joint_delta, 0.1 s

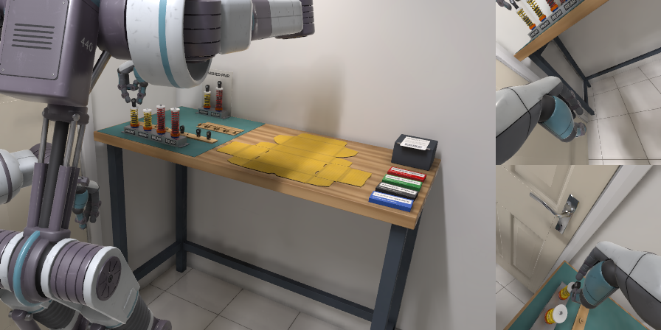R joints 116 23 -102 103 90 -42 -1, 628 172 981, 1 -1 -100, 16 99 -1, 10, tips 22 36 153, 23 80 155, 9 54 93. L joints -22 25 -17 141 -16 -58 36, 274 169 688, 0 0 -100, -100 0 0, 20, tips 22 -38 153, 30 -78 154, 6 -78 154. Torso joints 472. Base. Camera -753 -479 1333, 92 16 -36, 19 -98 6

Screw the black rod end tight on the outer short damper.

R428490588443609402241501t500500500i500500500m500500500 L500500500499500500500501t500500500i500499500m500500500 B500500500
